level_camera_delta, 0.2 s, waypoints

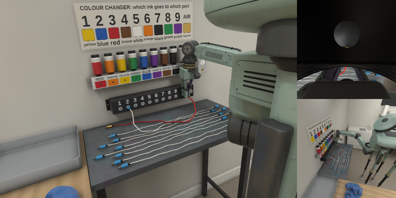R 187 310 924, -6 99 13, 92 1 40, 12. Base. Camera 416, -3 33 94, 100 8 0

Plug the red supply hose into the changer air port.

R498500507502501501488
